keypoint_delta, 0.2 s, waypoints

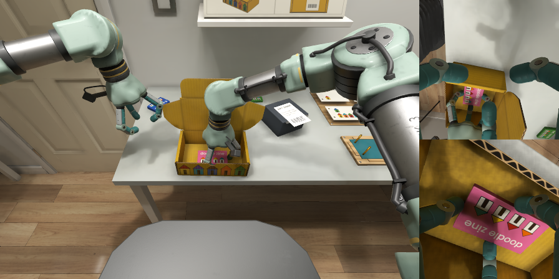R 27 513 396, 0 100 0, -100 0 2, 63, tips 0 -39 146, 34 20 146, -34 21 146. L -193 378 413, 14 99 -1, -65 10 75, 49, tips 0 32 133, 28 -16 134, -28 -16 133. Base. Head 0 47. Camera 530, 0 74 68, 100 0 0

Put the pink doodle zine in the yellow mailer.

R500492500505500500496501500t500499501i501501501m499501501 L500500501497501502503500496t500501501i500500500m499500500 B500500500 E500500
